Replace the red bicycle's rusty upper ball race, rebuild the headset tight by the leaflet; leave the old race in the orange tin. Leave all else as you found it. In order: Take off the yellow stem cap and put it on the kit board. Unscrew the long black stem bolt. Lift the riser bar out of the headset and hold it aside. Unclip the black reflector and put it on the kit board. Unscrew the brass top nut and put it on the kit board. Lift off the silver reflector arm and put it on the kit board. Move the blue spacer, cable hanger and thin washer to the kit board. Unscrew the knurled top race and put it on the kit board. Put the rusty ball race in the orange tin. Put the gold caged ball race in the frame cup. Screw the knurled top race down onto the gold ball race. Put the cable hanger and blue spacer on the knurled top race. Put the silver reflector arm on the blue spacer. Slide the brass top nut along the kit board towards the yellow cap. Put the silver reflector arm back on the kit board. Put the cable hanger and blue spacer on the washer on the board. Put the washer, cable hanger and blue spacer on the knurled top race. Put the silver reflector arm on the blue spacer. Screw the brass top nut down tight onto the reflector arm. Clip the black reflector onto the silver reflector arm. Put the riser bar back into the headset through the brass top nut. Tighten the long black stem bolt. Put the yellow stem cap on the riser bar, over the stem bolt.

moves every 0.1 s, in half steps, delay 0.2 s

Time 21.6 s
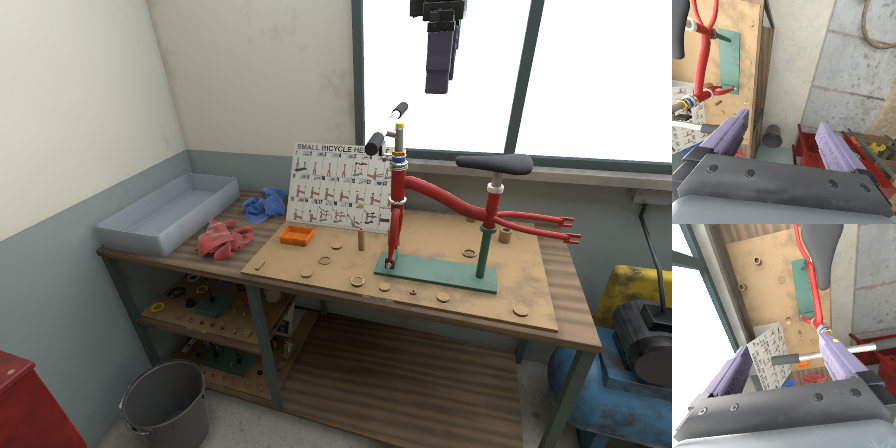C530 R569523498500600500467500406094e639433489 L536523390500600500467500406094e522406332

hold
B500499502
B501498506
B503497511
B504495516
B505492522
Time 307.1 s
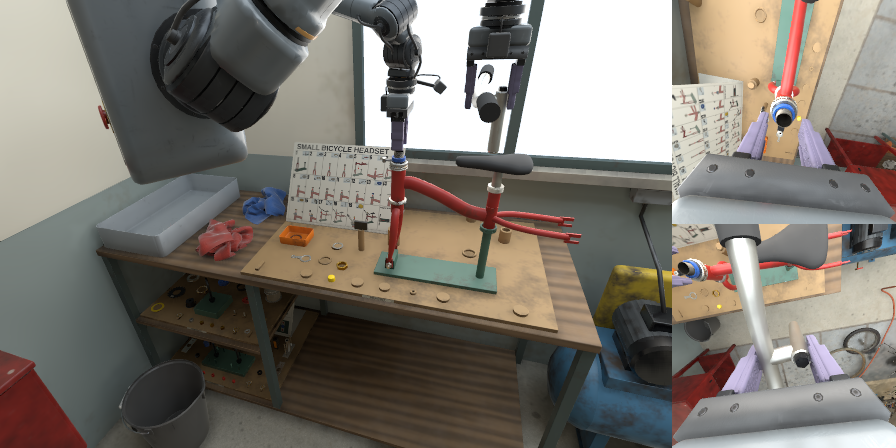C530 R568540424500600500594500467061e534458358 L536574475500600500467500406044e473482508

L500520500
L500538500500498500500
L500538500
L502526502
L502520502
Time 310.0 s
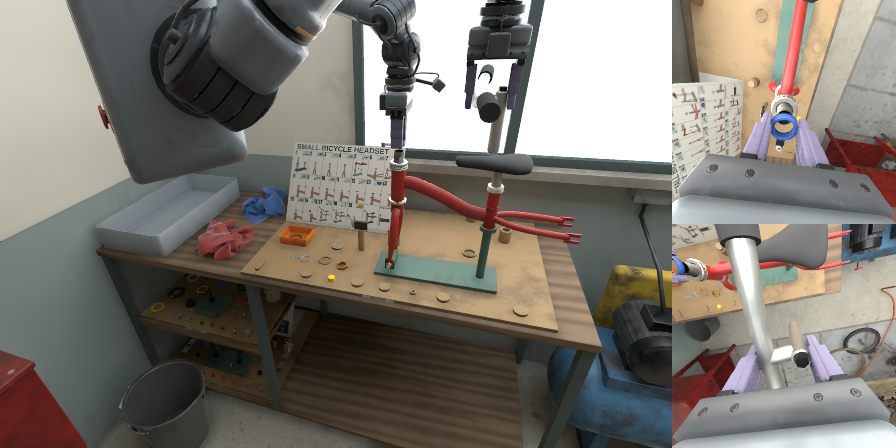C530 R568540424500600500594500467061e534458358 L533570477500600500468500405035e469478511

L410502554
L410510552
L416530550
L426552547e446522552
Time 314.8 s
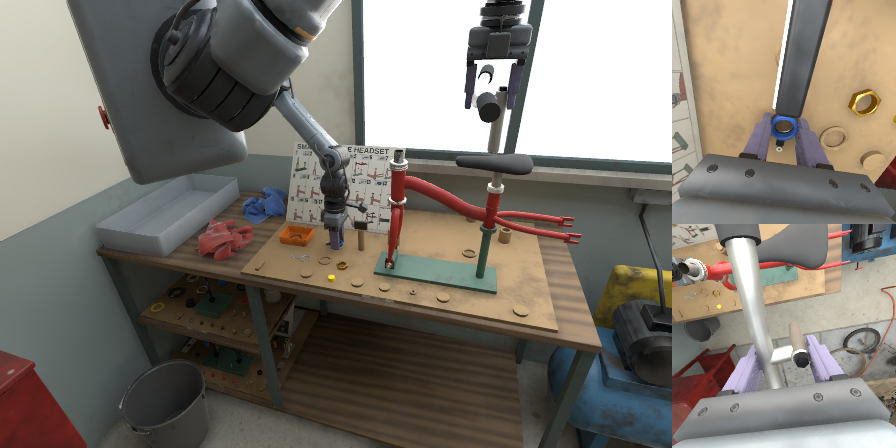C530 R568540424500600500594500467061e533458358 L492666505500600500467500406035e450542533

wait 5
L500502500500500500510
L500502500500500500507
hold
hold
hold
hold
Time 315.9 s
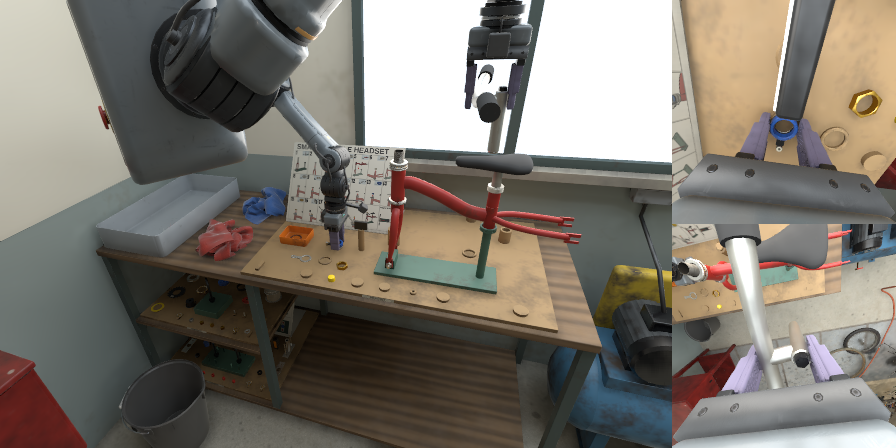C530 R568540424500600500594500467061e533458358 L492667505500600500467500406045e450542532

hold
L502502500
L502502500500500500460
L500500500500500500460
L500500498500500500490
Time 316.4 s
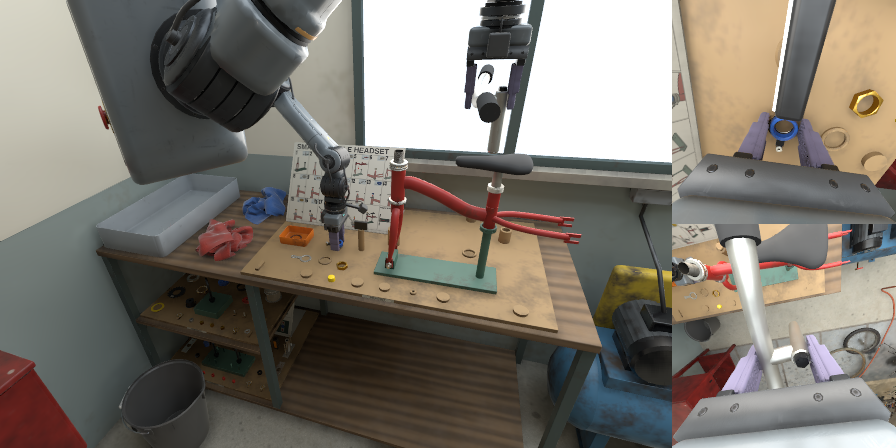C530 R568540424500600500594500467061e533458358 L492667506500600500467500406036e450542532

L500500500500500500490
L500500500500500500490
hold
hold
hold
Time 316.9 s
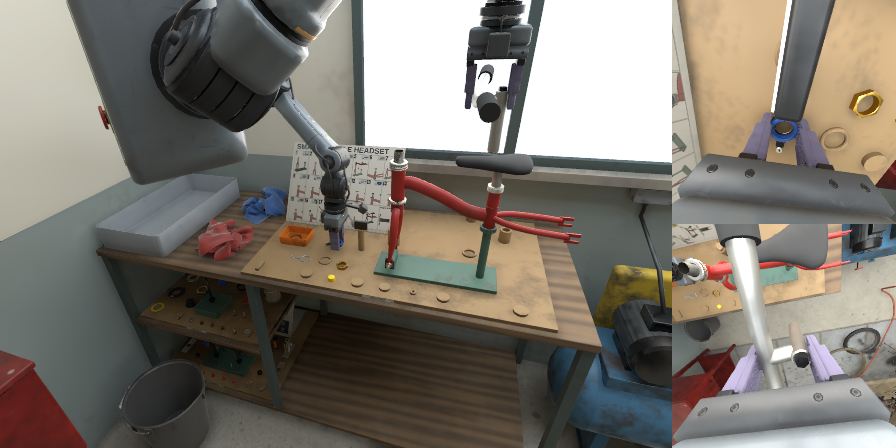C530 R568540424500600500594500467061e533458358 L492667505500600500467500406035e450542532

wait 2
L502478500
L502450500
L504424498
L508406494
L512396491
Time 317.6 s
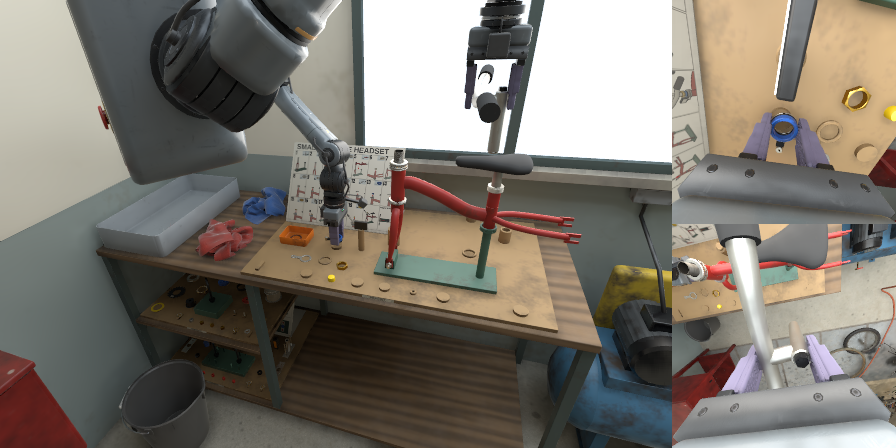C530 R568540424500600500594500467061e533458358 L492657505500600500467500406035e448536536

L513394489
L513396489e501434512
L513396489
L515396489
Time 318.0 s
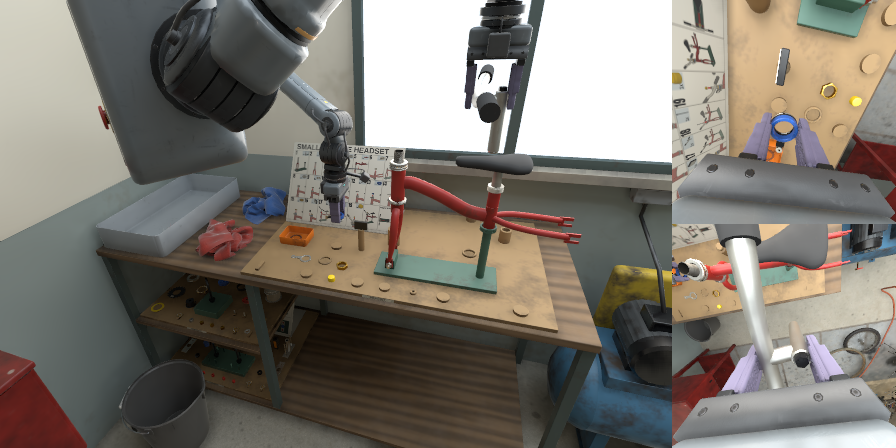C530 R568540424500600500594500467061e533458358 L494634503500600500467500406035e447523540

L515396487
L515396487
L513394489
L513394489e500426494
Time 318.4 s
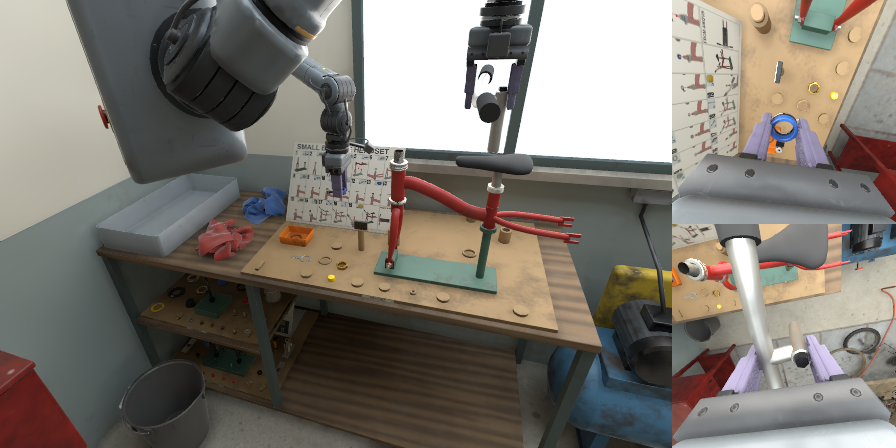C530 R568540424500600500594500467061e534458358 L497611500500600500467500406035e446510542

L515396487500498500500e505408484
L517396487e503404478
L519396485e501414476
L529402477e510416464
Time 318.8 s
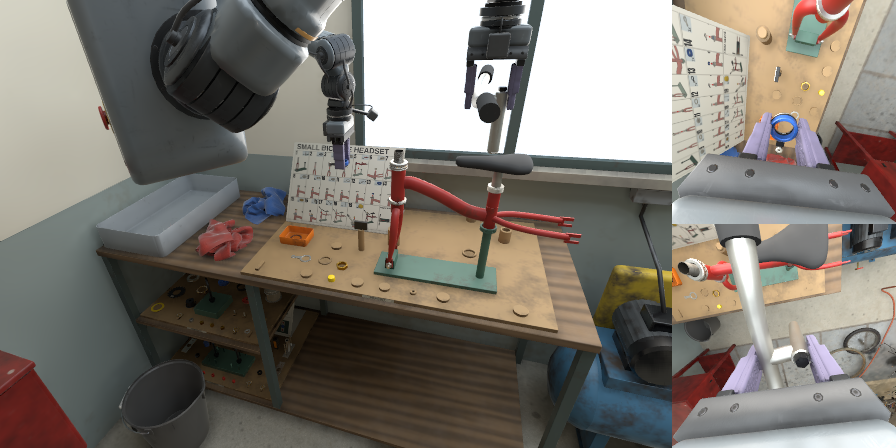C530 R568540424500600500594500467061e533458358 L500588497501600500468501405035e446492539

L545414470e524430455
L566438459e546458448
L582462452e563468433
L590484448e570474421
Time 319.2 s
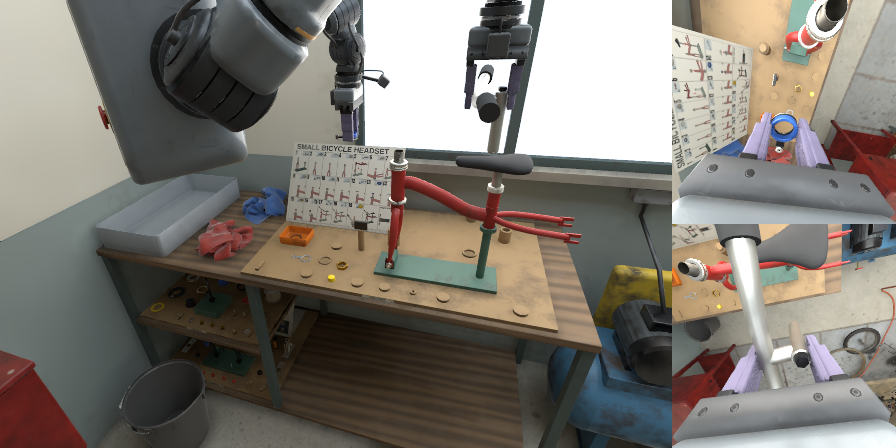C530 R568540424500600500594500467061e534458358 L510569491500600500468500405035e451477530

L592498448e572494421
L588508450e567512427
L576520455
L547534472
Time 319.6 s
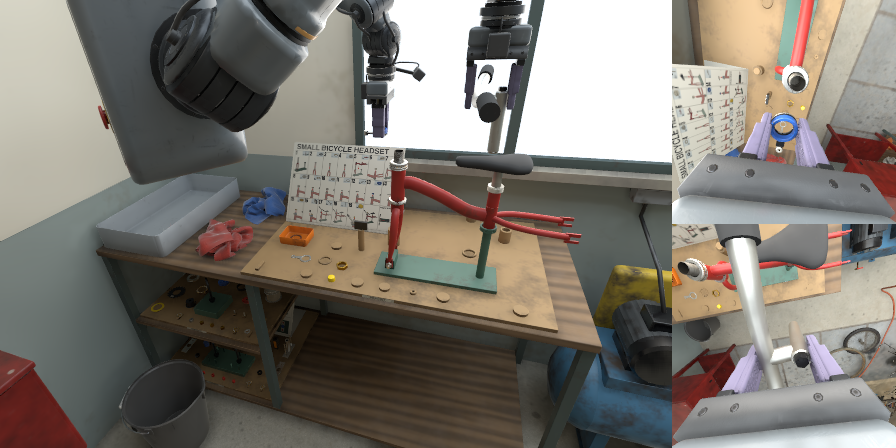C530 R568540424500600500594499467061e533458358 L529568479500600500468500405035e467475512

L519538489
L504526500
hold
hold
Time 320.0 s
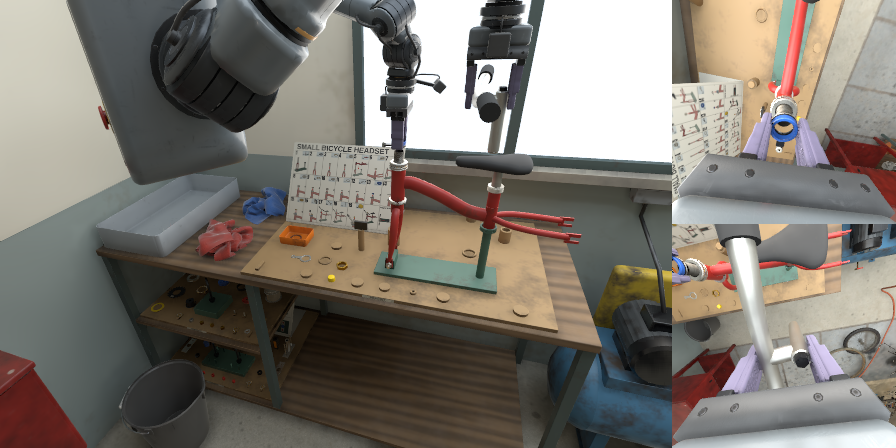C530 R568540424500600500594500467061e533458358 L535575475500600500468500405035e472480507

hold
hold
L500500500
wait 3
L500502500
L502506500
L502510498
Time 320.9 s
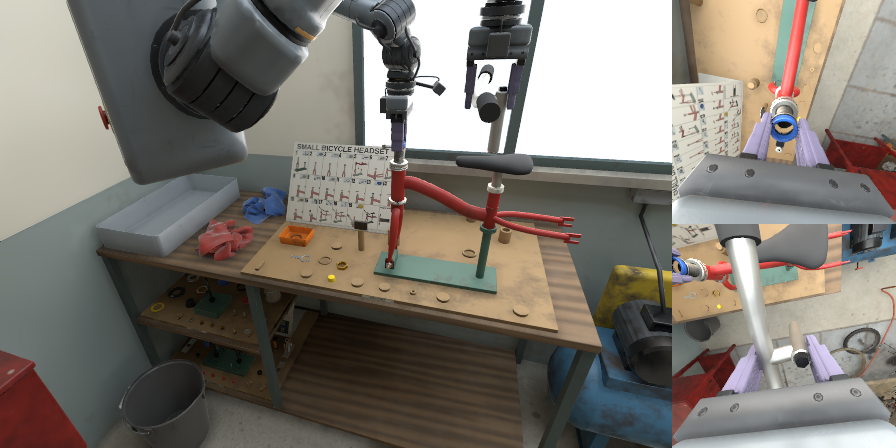C530 R568540424500600500594500467061e533458358 L535575476500600500468500405035e472480507

L502510498
L502510500
L502510500
L500512500
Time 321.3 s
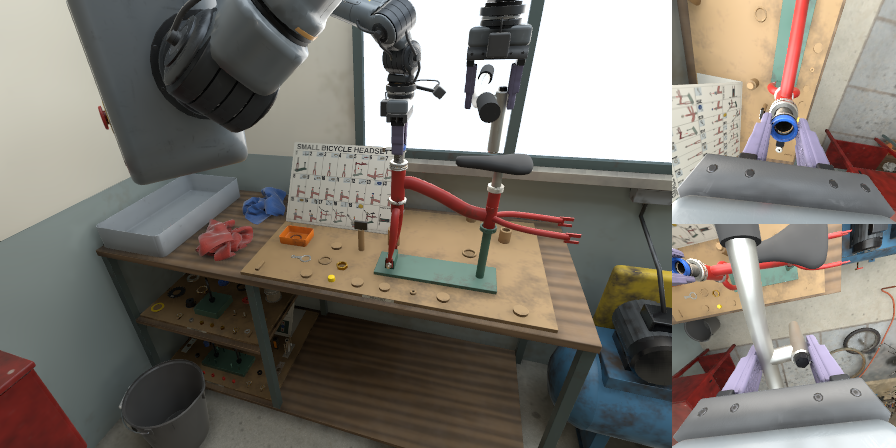C530 R568540424500600500594500467061e533458358 L536577475500600500468500405035e473482507

L500512500
L500510500
L500510500
L500512500
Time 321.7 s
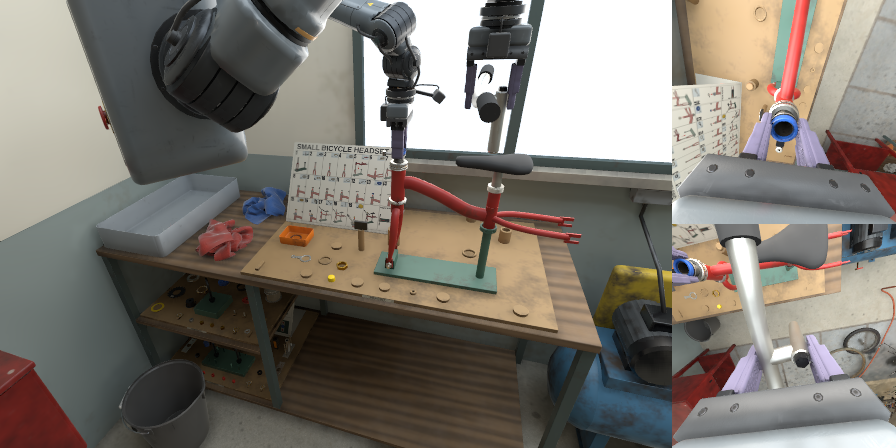C530 R568540424500600500594500467061e533458358 L536580475500600500468500405035e474483507

L502512500
L502510500
L500510500
hold
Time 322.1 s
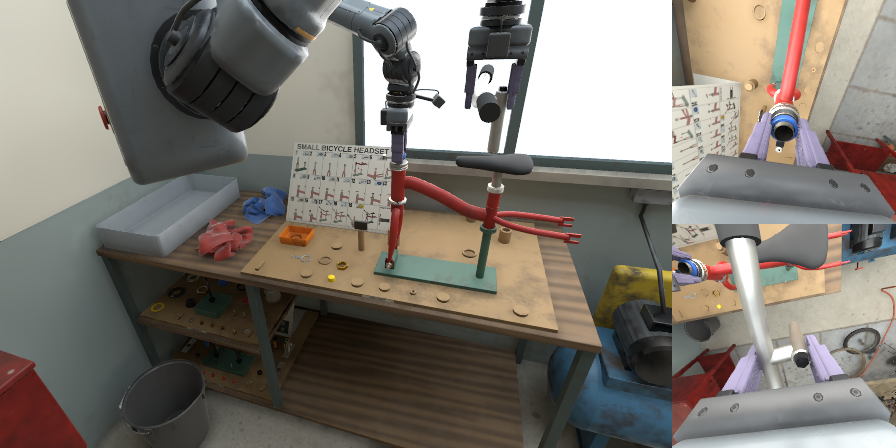C530 R568540424500600500594500467061e533458358 L536583475500600500468500405035e474485507

hold
L500500500
hold
L500502500500500500512
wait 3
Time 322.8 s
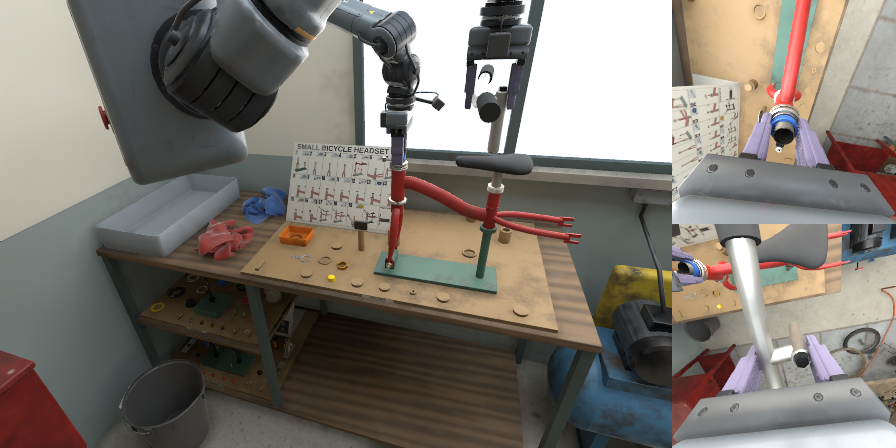C530 R568540424500600500594500467061e533458358 L536584475500600500468500405035e474486508

hold
L502500500
L502498500
L502480500
L500456500
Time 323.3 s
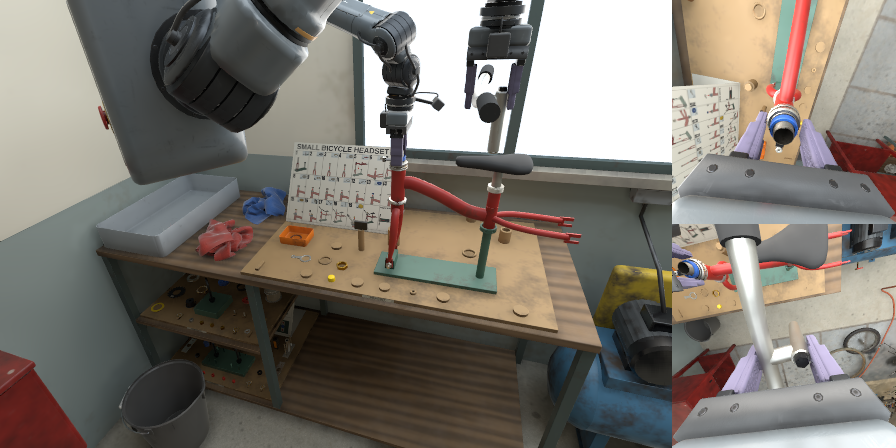C530 R568540424500600500594500467061e533458358 L536584475500600500468500405047e474486507

L490436504
L474422507
L445440516
L415474522
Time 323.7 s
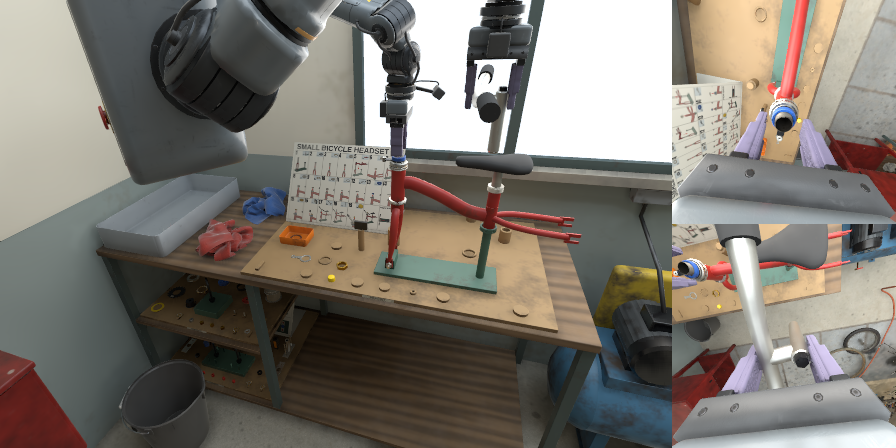C530 R568540424500600500594500467061e533458358 L534573476501600500468500405047e470478509

L397496527e433482567
L393502527e429486565
L393506527e429494561
L395512527
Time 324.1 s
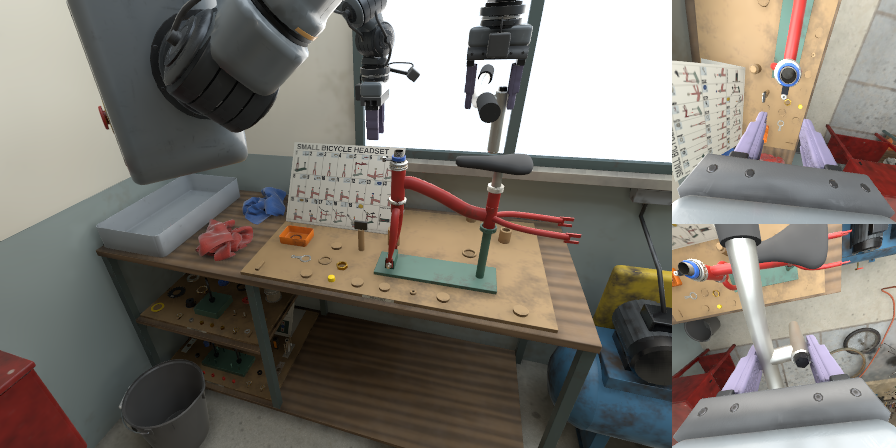C530 R568540424500600500594500467061e533458358 L515567481501600500468501405047e456473523

L403532526500502502500
L413554520
L429576515
L447592512500500500503
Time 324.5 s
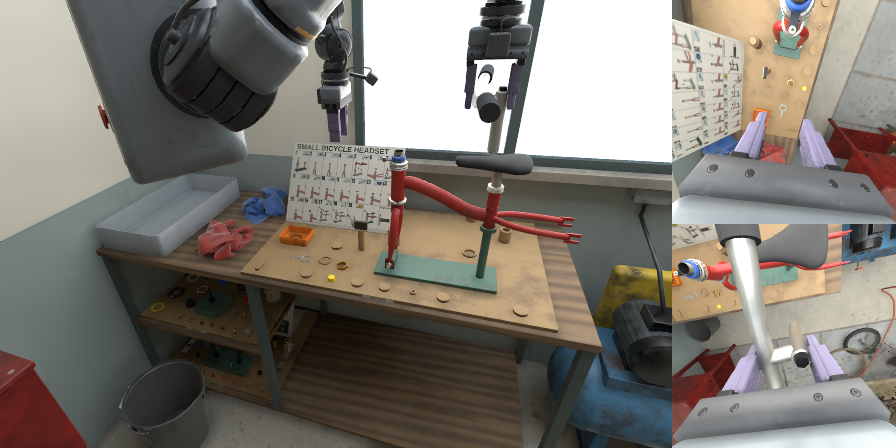C530 R568540424500600500594500467061e534458358 L493573487500600500467501406047e443477535

L460600508e507556518
L466602506e514558511
L468602505e514564511
L470602505e507576514
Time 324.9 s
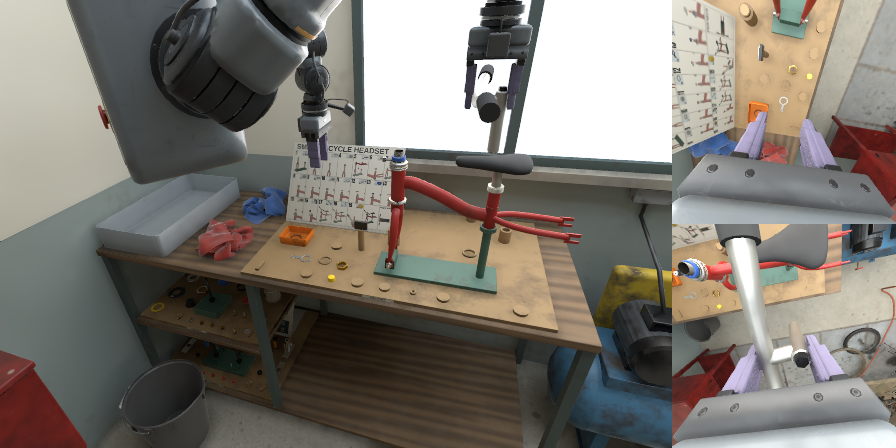C530 R568540424500600500594500467061e534458358 L482593489500600500467500406047e443489540

L470602507e497592516
Re500502500 L470604507e485600517
L468604507e479596515
L468602507500500500500e472598509
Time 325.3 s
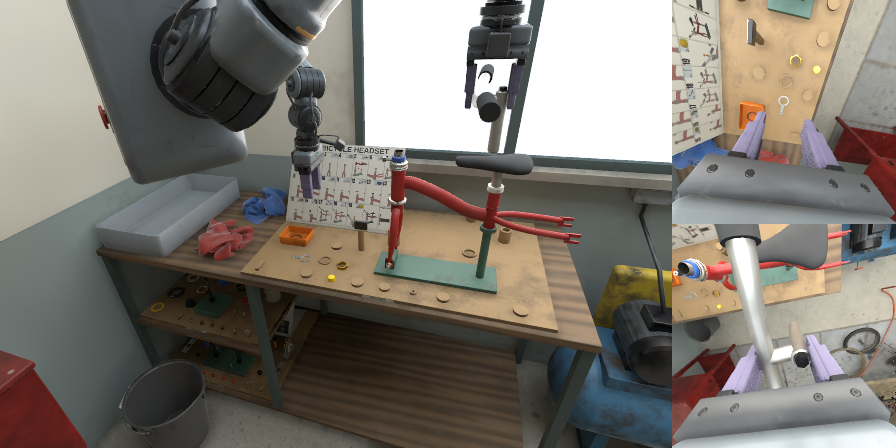C530 R568541424500600500594500467061e533459358 L475616490500600500467500406050e443509543

L472604505e470594505
L474604505e468588499
L482604505
L490600502
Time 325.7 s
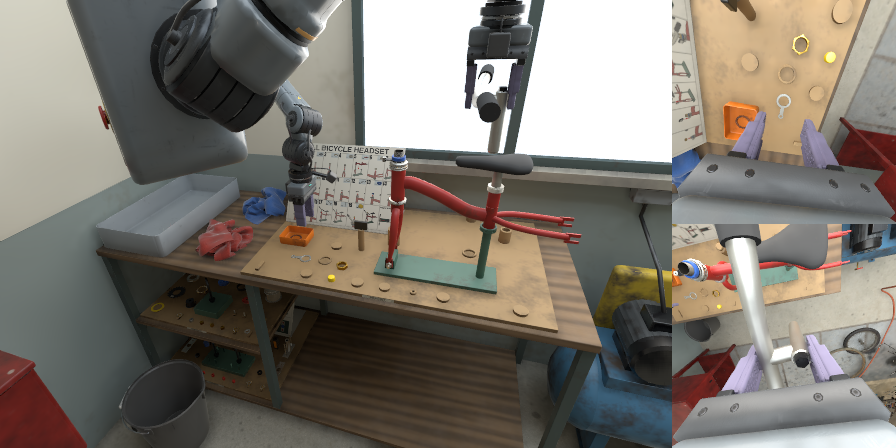C530 R568540424500600500594500467061e534458358 L468639491499600500467500406050e437529544

L498584500
L502560500
L502534502e492526494
L500512500
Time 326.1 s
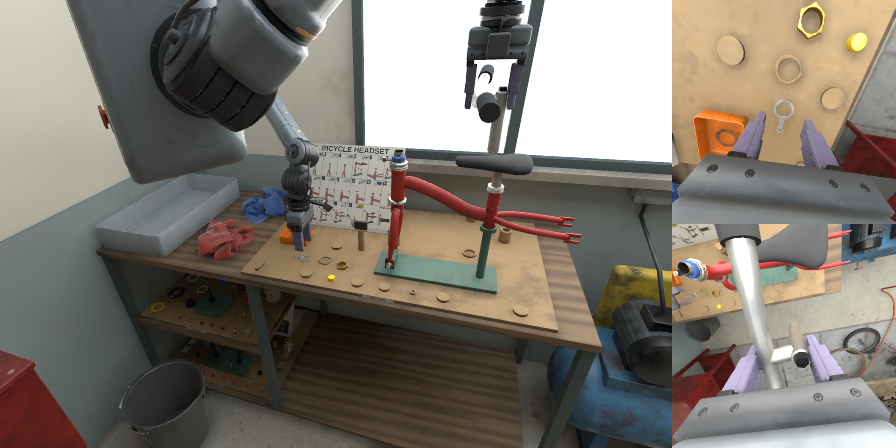C530 R568540424500600500594499467061e534458358 L466659492500600500467500406050e437541540

hold
hold
hold
hold
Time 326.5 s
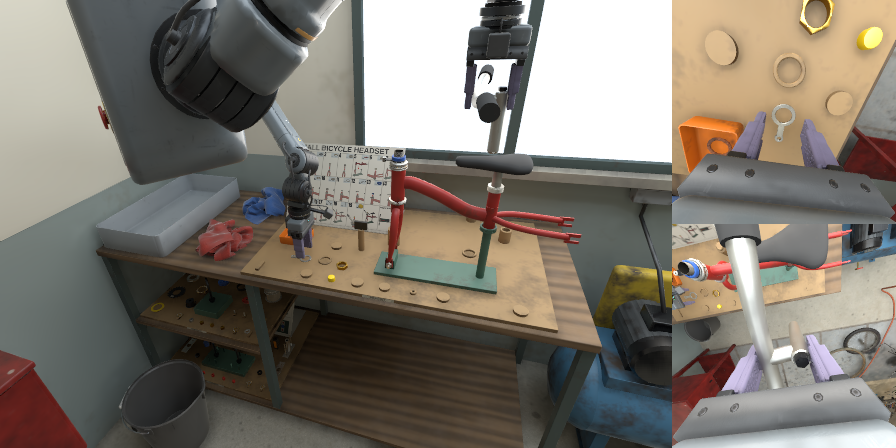C530 R568540424500600500594500467061e534458358 L466662492500600500467500406050e436543540

hold
L502514502
L502526502
L502526500
L502518498
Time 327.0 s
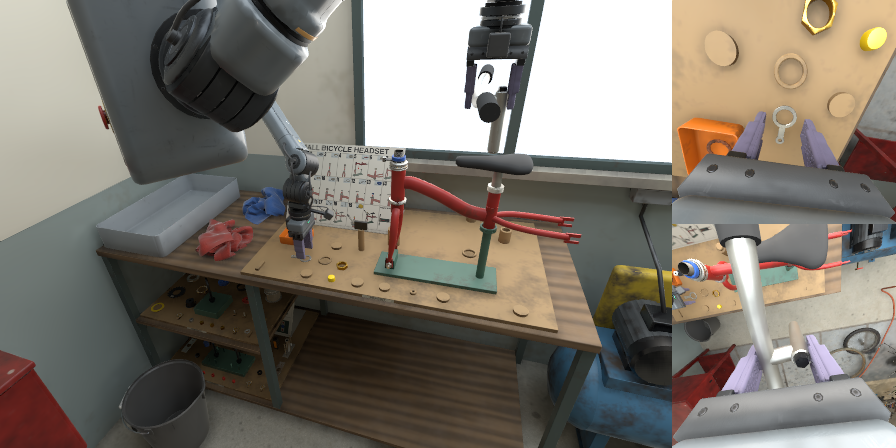C530 R568540424500600500594500467061e534458358 L466665492500600500467500406050e436544539

L502514500
L500512500
L500508500
hold
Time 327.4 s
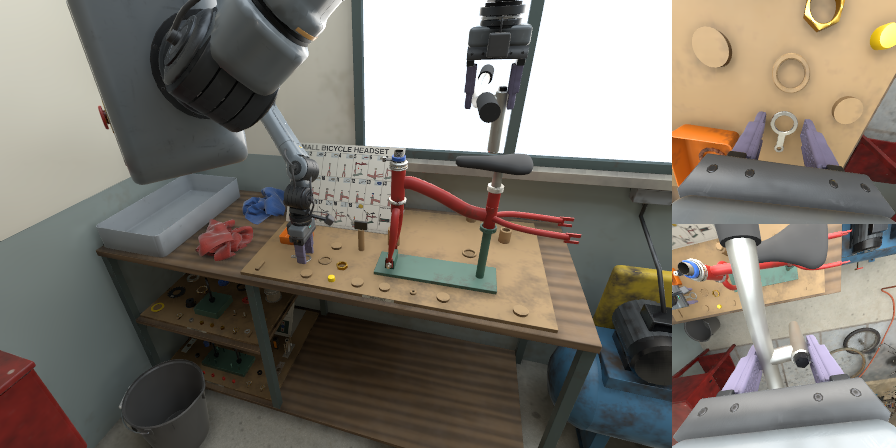C530 R568540424500600500594500467061e534458358 L466669492500600500467500406050e437546538

hold
L502498500500500500460
L502498500500500500460
L500500500500500500460
L500500500
L500500500500500500460
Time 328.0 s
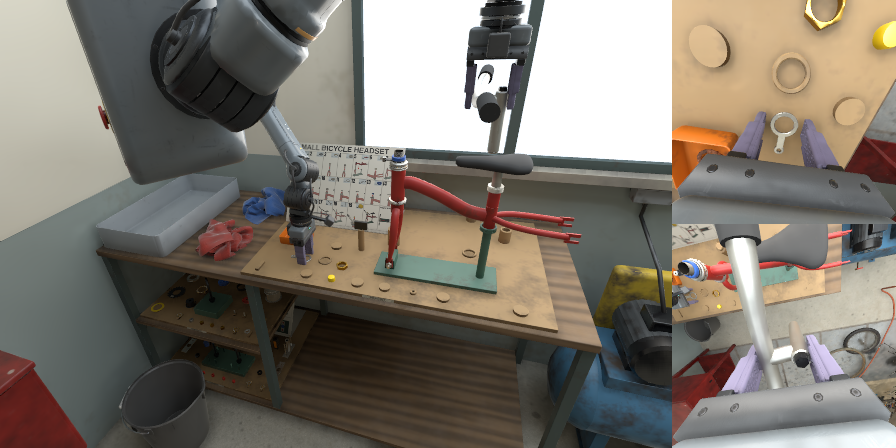C530 R568540424500600500594500467061e534458358 L466669492500600500467500406050e437546538

L502500500500500500490
L502500500500500500490
L502500500500500500490
hold
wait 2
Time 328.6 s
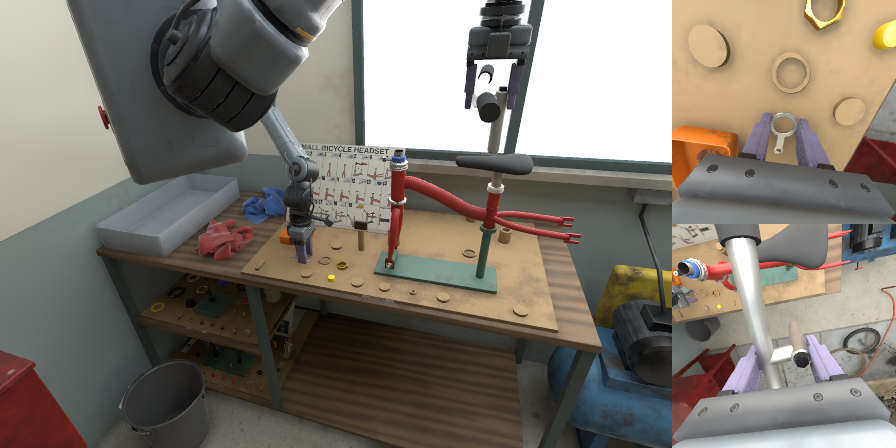C530 R568540424500600500594500467061e534458358 L466669492500600500467500406037e437547538

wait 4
L500476500
L502448500
L510422502
L518406499
L522398497
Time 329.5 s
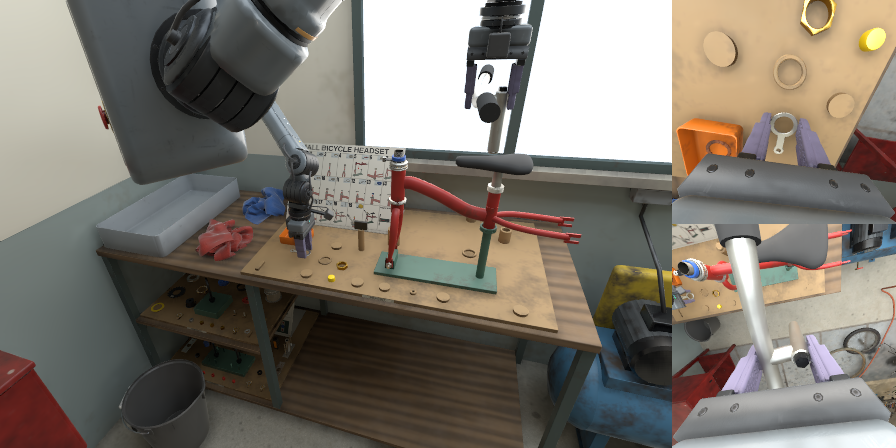C530 R568540424500600500594500467061e534459358 L467659492500600500467500406037e435541541

L526396495e513440513
L528396495e518438509
L528396495e516436509
L528396495
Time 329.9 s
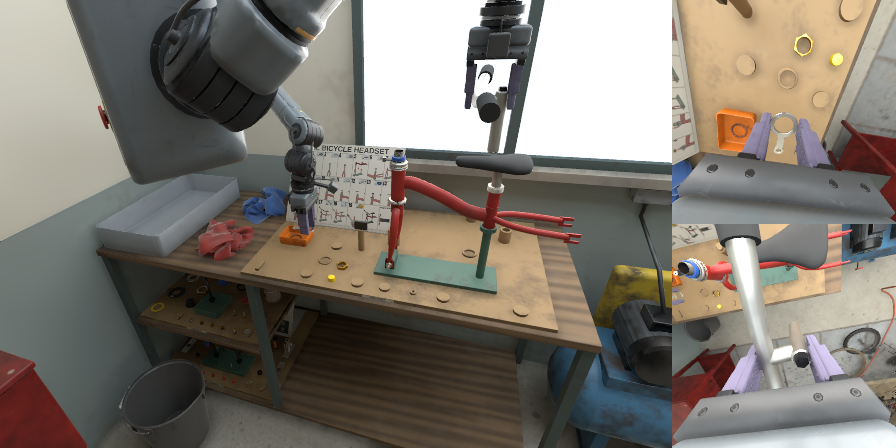C530 R568540424500600500594500467061e534458358 L472636491500600500467500406037e437528544

L528396495
L528396493
Re498498498 L528396493e514422495
L526398495e517404489
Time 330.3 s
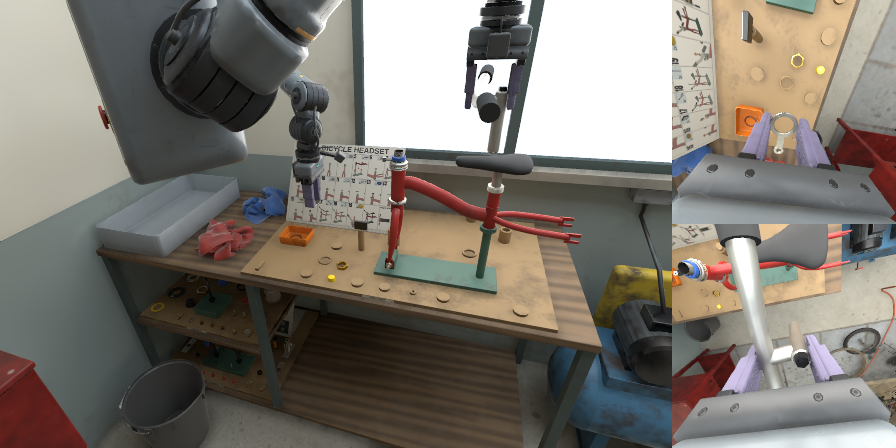C530 R568540424500600500594500467061e534458358 L478613490500600500467500406037e440515545

L528396495e513396483
L528396495e505394478
L530398493e499400476
L540402492e501418474
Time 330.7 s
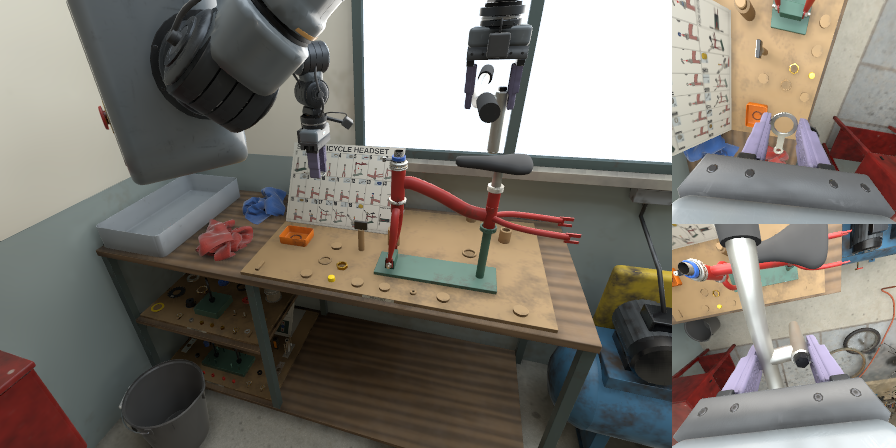C530 R568540424500600500594500467061e534458358 L484590489500600500467500406037e442492541

L553410488e510422462
L573430483e530438453
L589452478e550464450
L601476474e564488449
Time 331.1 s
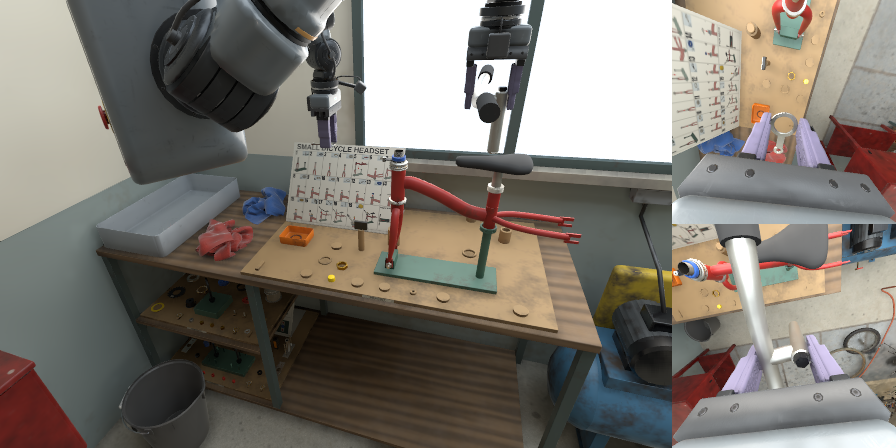C530 R568541424500600500594500467061e534458358 L495571486500600500467500406037e445476533

L605492473e571500443
L605500473e571506437
L605502473
L599510474
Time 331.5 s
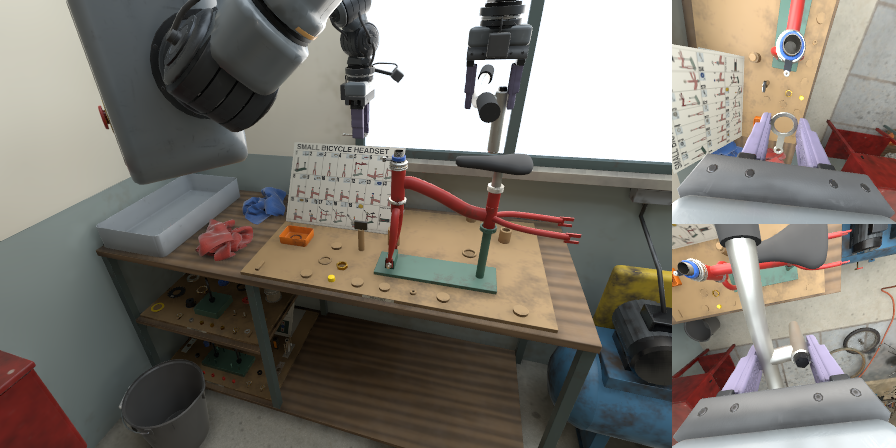C530 R568540424500600500594499467061e534458358 L518567480499600500467500406037e460475520

L589520478
L555532488
L522540497
L504530502
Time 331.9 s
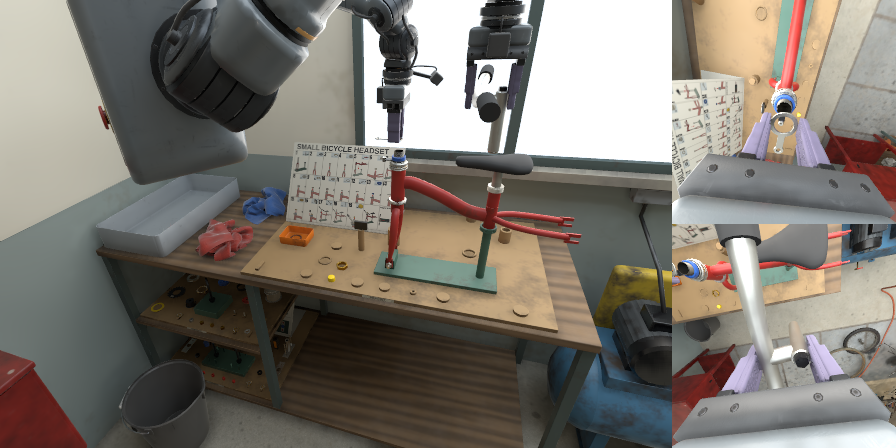C530 R568540424501600500594499467061e534458358 L535571475499600500467500406037e472479507

hold
hold
hold
hold
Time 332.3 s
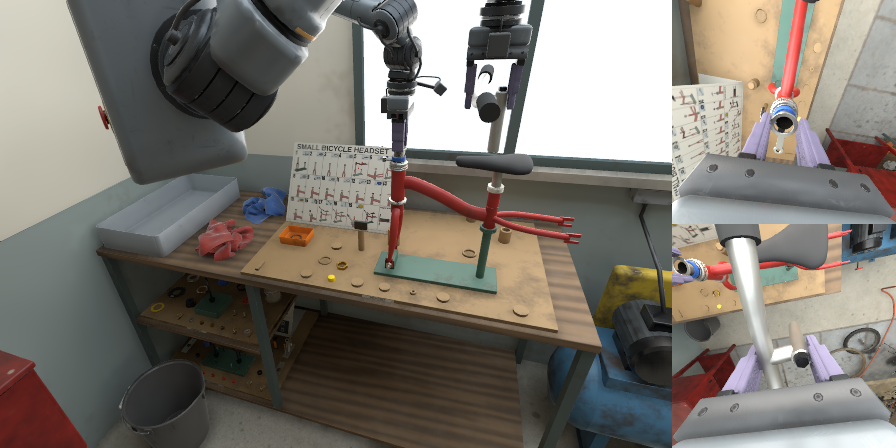C530 R568540424500600500594500467061e534458358 L536575475500600500467500406037e473482507

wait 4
L500500500
L500504500500498500500
L500508500500496500500
L500510500
L500510500
L500512500
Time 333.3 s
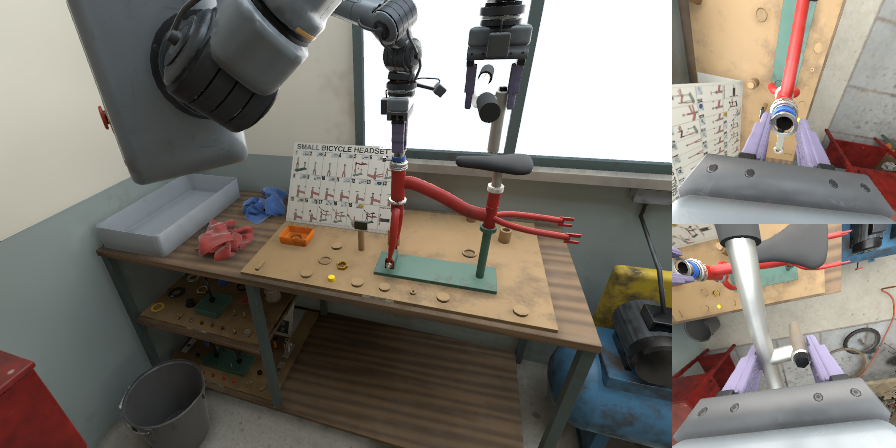C530 R568540424500600500594500467061e534458358 L536576475500600500469500405037e473482508

L502512500
L502510500
L500510500
hold
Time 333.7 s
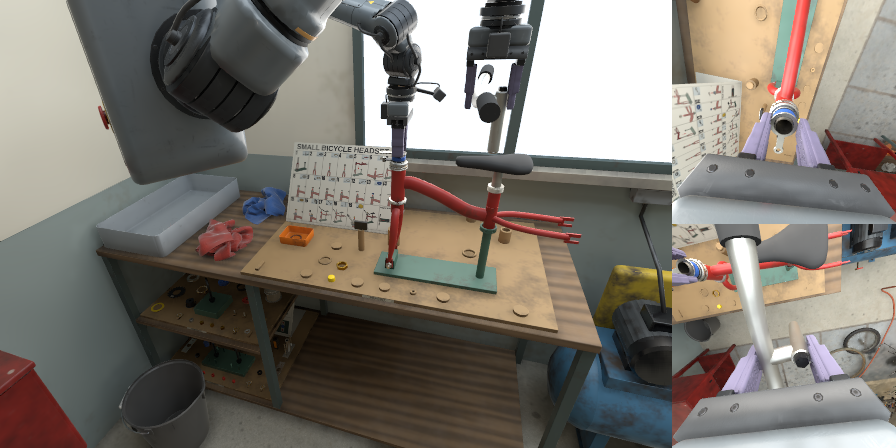C530 R568540424500600500594500467061e534458358 L536579475500600500469500405037e474484508

L500502500
hold
hold
L502500500500500500511
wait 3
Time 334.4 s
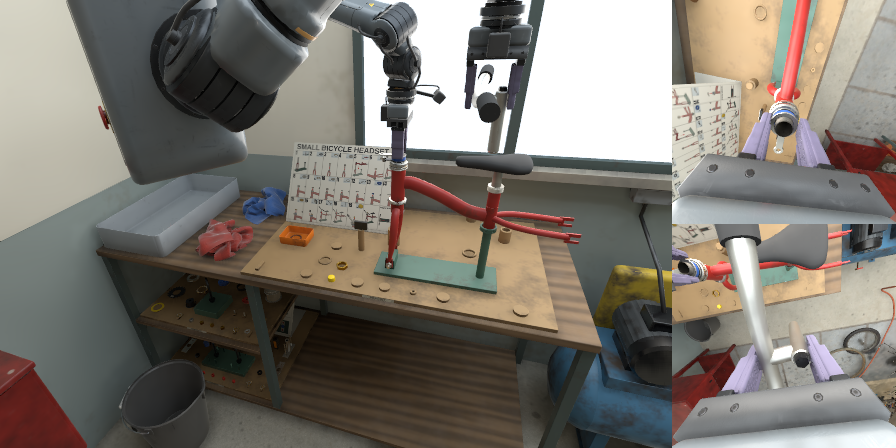C530 R568540424500600500594500467061e534458358 L536580475500600500469500405037e474484508

L500490500500492500500
L500468500500478500500
L488450501500458500500
L466444504500436498500e467460525
